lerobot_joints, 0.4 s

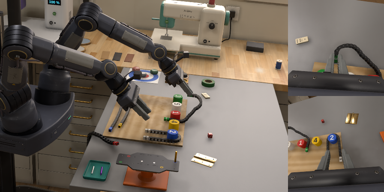R joints 26 25 46 108 107 -29 58, 561 -141 995, 67 20 -71, 13 -98 -15, 30. L joints -47 56 -67 87 49 24 158, 664 192 956, 66 11 -74, 17 -99 0, 9. Torso joints 456. Camera 901 -1648 1789, -21 88 -42, 96 26 7
{"right_j1.pos": 26.3, "right_j2.pos": 24.6, "right_j3.pos": 46.3, "right_j4.pos": 108.4, "right_j5.pos": 107.2, "right_j6.pos": -29.1, "right_j7.pos": 57.8, "right_grip.pos": 28, "left_j1.pos": -47.2, "left_j2.pos": 56.0, "left_j3.pos": -66.6, "left_j4.pos": 87.1, "left_j5.pos": 49.1, "left_j6.pos": 23.8, "left_j7.pos": 158.3, "left_grip.pos": 8, "t1.pos": 456.3}

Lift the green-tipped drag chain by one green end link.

{"right_j1.pos": 12.0, "right_j2.pos": 36.2, "right_j3.pos": 43.9, "right_j4.pos": 100.6, "right_j5.pos": 100.4, "right_j6.pos": -37.2, "right_j7.pos": 58.7, "right_grip.pos": 28, "left_j1.pos": -46.1, "left_j2.pos": 57.1, "left_j3.pos": -64.8, "left_j4.pos": 88.2, "left_j5.pos": 52.3, "left_j6.pos": 21.3, "left_j7.pos": 155.4, "left_grip.pos": 0, "t1.pos": 456.4}
